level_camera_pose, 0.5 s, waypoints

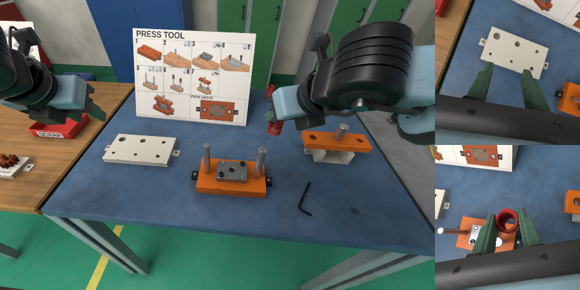R 132 254 338, -16 76 63, 97 0 25, 31. L -276 252 333, -1 84 55, 100 -1 3, 42. Base. Head 7 46. Camera 458, 0 72 70, 100 0 0
R533564334484576563597500525031 L431563333499584555600499503042 B500500500 E500500

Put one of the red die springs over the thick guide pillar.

R526566326481577561596500529000 E499500
